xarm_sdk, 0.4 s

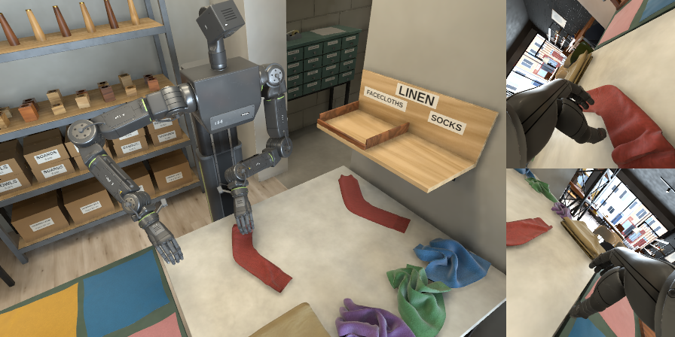R 433 -397 137, 25 7 -97, 93 25 26, 71, tips 12 -3 105, 18 81 105, 3 81 105, -10 81 103, -23 79 90. L 400 -130 71, 26 5 -96, -86 46 -21, 44, tips 12 -11 104, 17 -67 105, 3 -68 105, -11 -68 102, -23 -70 92. Base. Camera 1139 -428 907, -73 35 -58, 48 87 -8
right.set_servo_cartesian([432.6, -397.4, 136.5, 165.2, -0.1, 105.1])
right.set_gripper_position(746)
right.move_thumb(12.1, -2.5, 104.7)
right.move_index(17.9, 80.6, 105.5)
right.move_middle(3.3, 81.0, 105.3)
right.move_ring(-10.5, 80.6, 102.6)
right.move_little(-22.8, 79.5, 90.0)
left.set_servo_cartesian([400.1, -129.8, 70.7, -167.9, 9.5, -116.2])
left.set_gripper_position(466)
left.move_thumb(12.4, -10.8, 104.3)
left.move_index(17.4, -67.4, 105.0)
left.move_middle(3.0, -67.9, 105.3)
left.move_ring(-10.6, -68.1, 102.2)
left.move_little(-23.3, -70.1, 92.0)
base.move(0.0, 0.0, 0.0)

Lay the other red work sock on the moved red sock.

right.set_servo_cartesian([432.3, -397.3, 136.7, 165.2, 0.0, 105.1])
right.set_gripper_position(747)
right.move_thumb(12.2, -2.5, 104.7)
right.move_index(17.8, 80.8, 105.4)
right.move_middle(3.3, 81.2, 105.3)
right.move_ring(-10.4, 80.6, 102.5)
right.move_little(-23.2, 81.0, 89.0)
left.set_servo_cartesian([392.5, -30.4, 69.1, -167.8, 8.6, -110.1])
left.set_gripper_position(467)
left.move_thumb(12.5, -10.8, 104.3)
left.move_index(17.4, -67.6, 105.0)
left.move_middle(3.1, -67.9, 105.3)
left.move_ring(-10.5, -68.4, 102.2)
left.move_little(-23.2, -69.3, 92.0)
base.move(0.1, 0.0, 0.0)
